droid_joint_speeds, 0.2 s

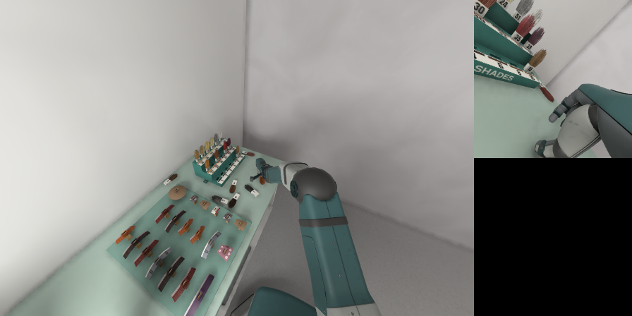R joints -33 54 85 -18 0, 670 418 25, 31 21 -93, 78 51 38, 21, tips 15 22 124, 15 72 126, 6 44 74. Torso joints 478. Base. Head 28 42. Camera 14 212 727, 66 35 -67, 47 -88 0

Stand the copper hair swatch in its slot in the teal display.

[0.15, 0.02, -0.04, 0.03, 0.01, 0.78, 0.000, 0.000, 0.000, 0.000, 0.000, 0.000, 0.000, 0.000, 0.000, 0.000, 0.000, 0.000, 0.00, 0.00, 0.00]
